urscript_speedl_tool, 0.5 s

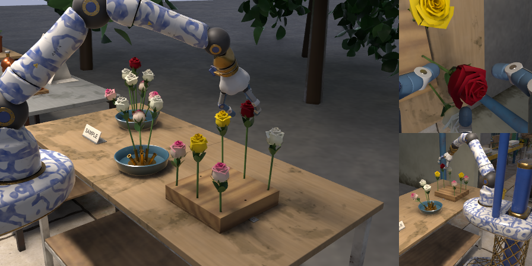R 147 370 1219, 40 83 39, 90 -44 3, 71, tips 0 -43 147, 37 22 147, -38 22 147. Base. Camera 611, 1 35 94, 100 -2 0

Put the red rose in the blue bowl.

speedl(in_tool([0.001, 0.001, 0.017, 0.00, 0.00, 0.00]), a=5)
rq_move(148)
set_thumb([0.000, 0.009, 0.000])
set_index([-0.007, -0.004, 0.000])
set_middle([0.007, -0.004, 0.000])
set_base([0.000, 0.000, 0.000])
